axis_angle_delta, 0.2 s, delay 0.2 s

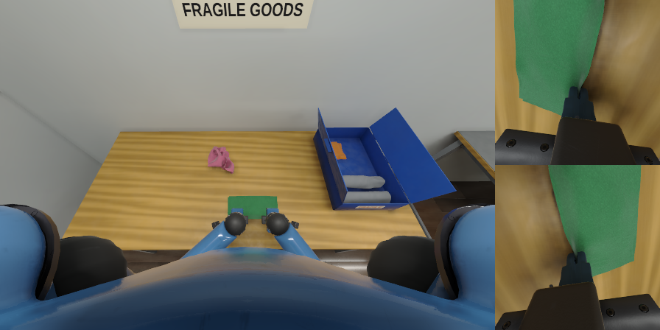R 307 -107 21, 34 0 -94, 94 0 34, 2. L 307 42 21, 34 0 -94, -94 0 -34, 2. Base. Head 0 58. Camera 99 0 830, 53 0 -85, 0 -100 0

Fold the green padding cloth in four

right position: -0.9 0.1 0.3; rotation: 0.01 1.00 0.05 6.3; gripper: 2.4
left position: -0.9 0.0 0.3; rotation: 0.01 1.00 -0.04 6.2; gripper: 2.5
base: 0.0 0.0 0.0
